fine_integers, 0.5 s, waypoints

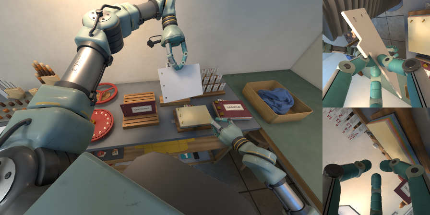R 529 -31 119, 68 63 -36, -73 60 -33, 17, tips 0 -17 145, 13 7 144, -14 8 144. L 527 189 357, -49 -48 -73, 42 60 -68, 0, tips 0 10 145, 4 -4 145, -5 -4 145. Base. Head 28 48. Camera 96 37 624, 59 31 -75, 46 -89 0
52894,-3083,11947,-10223,16620,2563,1679,0,-1748,14506,1343,750,14428,-1417,811,14440,52720,18907,35698,-8512,-25070,9437,0,0,979,14534,431,-370,14547,-543,-396,14503,0,0,0,4828,8441

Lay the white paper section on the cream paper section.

51988,-1228,14235,-9698,11169,-609,2634,0,-2133,14627,1819,1080,14629,-1841,1074,14620,52373,18548,35207,-8510,-25066,9455,3448,0,-1710,12668,-2566,1527,11488,2590,1465,11526,-9,6,-2,4813,8443
